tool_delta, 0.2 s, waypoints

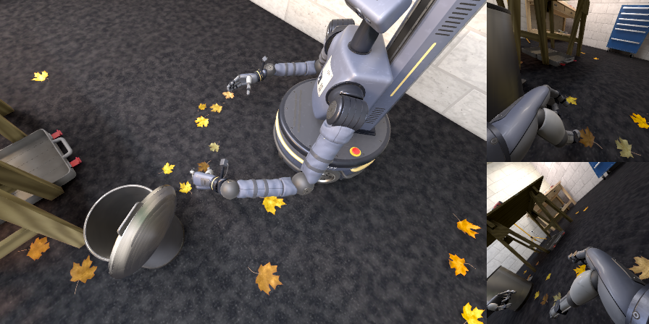R 4 885 926, -39 15 -91, -92 5 40, 96, tips 15 -12 123, 21 106 124, 4 106 125, -13 107 122, -28 104 102. L -159 914 451, -17 68 72, 99 12 12, 35, tips 15 -12 124, 15 -81 125, 6 -44 74, -10 -40 66, -22 -39 60. Camera 1079, 3 88 48, 100 -3 0

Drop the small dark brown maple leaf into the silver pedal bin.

L480513548487499505501t500500500i500500500m500500500r500500500l500500500
